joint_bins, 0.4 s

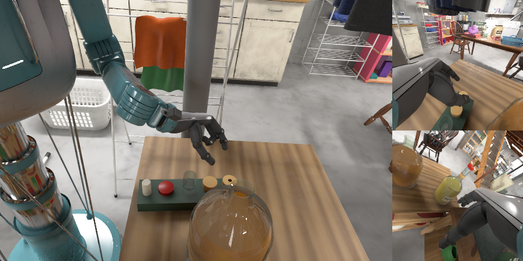R joints 50 40 -61 136 29 -103 72, 385 -140 335, 0 0 -100, 100 0 0, 96, tips 15 -12 123, 21 106 124, 4 106 125. L joints 1 11 -21 102 -43 -83 133, 451 309 179, 69 8 -72, 11 -99 -1, 29, tips 15 -17 125, 15 -77 126, 6 -44 75. Torso joints 475. Base. Camera 682 -91 622, -46 61 -64, 76 65 7

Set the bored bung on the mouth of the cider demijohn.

128 128 128 128 127 128 128 255 128 128 128 128 128 128 128 128 128 153 108 127 66 112 106 184 76 128 128 128 128 128 128 128 128 128 129 128 128 128
